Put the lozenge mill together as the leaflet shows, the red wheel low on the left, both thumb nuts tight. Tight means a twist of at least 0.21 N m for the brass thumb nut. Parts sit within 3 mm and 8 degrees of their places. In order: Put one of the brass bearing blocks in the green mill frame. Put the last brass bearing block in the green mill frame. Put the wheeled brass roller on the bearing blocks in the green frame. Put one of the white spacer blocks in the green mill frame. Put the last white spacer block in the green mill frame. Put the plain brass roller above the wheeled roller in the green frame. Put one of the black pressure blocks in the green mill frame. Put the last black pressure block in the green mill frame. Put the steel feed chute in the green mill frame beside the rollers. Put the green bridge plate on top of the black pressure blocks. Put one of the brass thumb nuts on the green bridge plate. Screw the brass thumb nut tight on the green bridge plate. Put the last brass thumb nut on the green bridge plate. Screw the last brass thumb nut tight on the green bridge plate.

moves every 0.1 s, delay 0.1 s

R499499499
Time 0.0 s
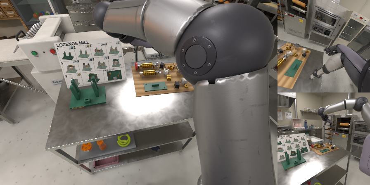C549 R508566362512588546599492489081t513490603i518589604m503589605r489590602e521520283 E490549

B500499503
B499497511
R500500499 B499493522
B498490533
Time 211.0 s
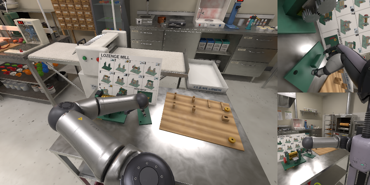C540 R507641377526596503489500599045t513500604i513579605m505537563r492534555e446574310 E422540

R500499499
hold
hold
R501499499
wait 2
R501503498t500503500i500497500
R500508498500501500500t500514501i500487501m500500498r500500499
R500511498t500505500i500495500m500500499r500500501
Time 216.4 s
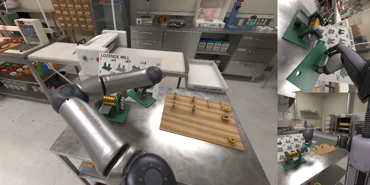C540 R501608376518597519426501568030t513510605i513567605m505538553r492536547e451561314 E422540

R470478504500477500500e501494498
R462482506500478500500e497497495
R454488507500480500500e494499492
R448494509501483501500e490501489
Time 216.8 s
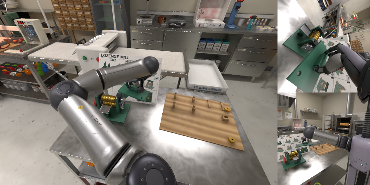C540 R491601378512597522411501546030t513511605i512568606m505538553r492536547e452558313 E422540

R445499510501486501500t500515498i501484498e489503488
R444503510500488501500e490504489
R446505510500490500500e491505490
R449506509500491500500t500514498i502485498e492507492
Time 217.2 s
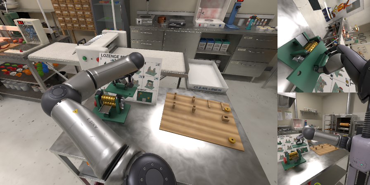C540 R474601382508597524404500529030t513510605i512568606m505538553r492536547e448559309 E422540

R458506507501494500500
R468507505i502486498
R479506502500498501500t500517497i502483497
Rt500520496i502480496
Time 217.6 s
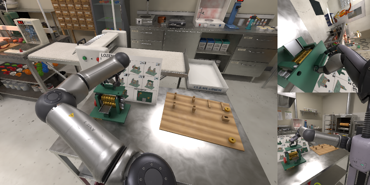C540 R459604385506597525402501521030t513510605i513568606m505538553r492536547e446561306 E422540

Rt500521496i501479496
Rt501520497i501481496
R500498499t501518498i501482497
Rt501516498i502484498
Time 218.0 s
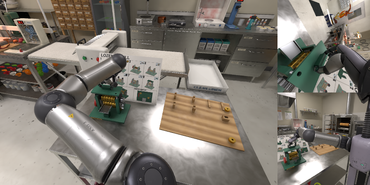C540 R456605385505597525402500520029t513510605i512567606m505538553r492536547e446561306 E422540

Rt501514498i502486498
Rt500513498i501488498
hold
R501499499500501500500t501516498i501485498
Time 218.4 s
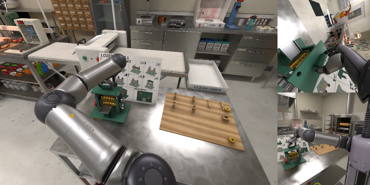C540 R456605386505597525402500520030t513510605i513567606m505538553r492536547e446561306 E422540

R502500499499501500500t501519497i502482497
R502501499t501520497i502481497
R502501499498501501500
R502501499498501501500
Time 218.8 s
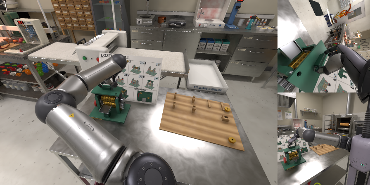C540 R456605386505597524402500521030t513510604i513567606m505538553r492536547e446561306 E422540

R502500499498501501500
hold
R501499499
hold
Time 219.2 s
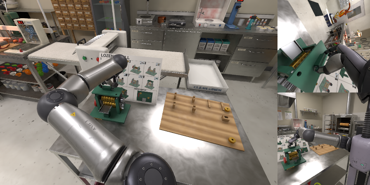C540 R456606386505598522402500522030t513511605i513567606m505538553r492536547e446561307 E422540

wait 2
R501498498500501500500
R501499498500502500500
R501500498
R500502499
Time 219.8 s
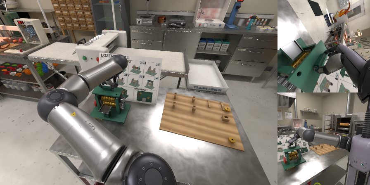C540 R457607386505598521403500523030t513511605i513567606m505538553r492536547e446561307 E422540

R500503499
R500503499
hold
hold
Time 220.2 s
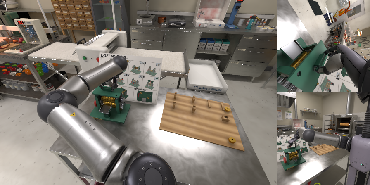C540 R456608386505598521403500524030t513511605i513567606m505538553r492536547e446562307 E422540

hold
R501498498
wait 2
R500501498500500501500
R500504499t502519497
R501507499
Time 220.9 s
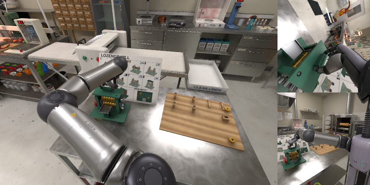C540 R457609386505598521403500524030t513511605i513567606m505538553r492536547e446562307 E422540

R501508499t502515498i501486498e500507503
R501505498t500505500i500495500
Rt499499500i500501500
Rt499498500i500502500
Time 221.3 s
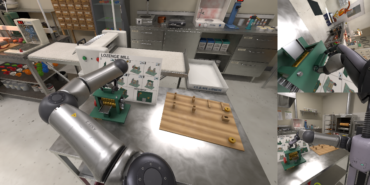C540 R457611386504598521403499524030t513510605i513568606m505538553r492536547e446563308 E422540

Rt500497500i500503500
Rt500496500i500504500
Rt500493500i500507500m500499504r500499504
Rt500495500i500505500m500500505
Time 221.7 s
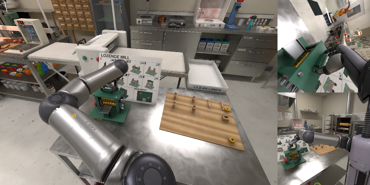C540 R457611386504598521403499524037t513506605i513573606m505538553r492536547e446564308 E422540

Rm500500505r500499505
Rm500500505r500499504
Rm500499504r500499504
Rm500499503
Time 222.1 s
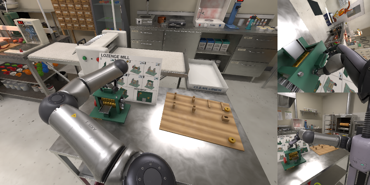C540 R457612386504598521403499524042t513502605i513577606m505537560r492534553e446564308 E422540

Rm500500502
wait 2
R502488499t500498500i500502500
R506477497500502500500
R523472491500508500500e501488496
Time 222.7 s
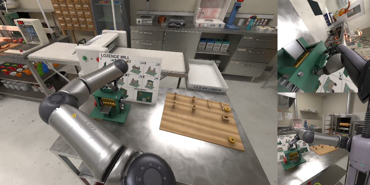C540 R457611386504598521403499524043t513501605i513577606m505537562r492534555e446563308 E422540

R541475484500515500500e500489495
R556481480500521501500e501491497
R563487477500524500500e502492499
R567493476500525500500e505494504
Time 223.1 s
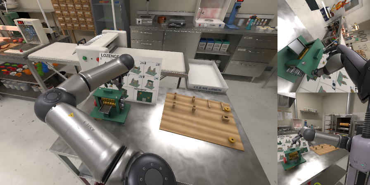C540 R468603382507598521407499537045t513500605i513578606m505537562r492534555e446559306 E422540

R568497476500525500500e507497508
R568500476500525500500e510499513
R568501476499524500500e512499516
R568502475499524500500e516499520
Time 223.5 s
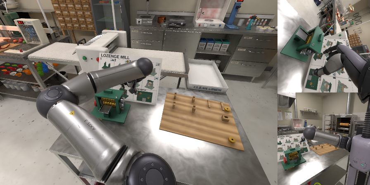C540 R490601374512598518422498562045t513500605i513578606m505537562r492534555e448558308 E422540

R567504475499525500500e520498522
R567505476499525500500e524499525
R568506476498525501500e529500528
R568508476498525502500e535502531
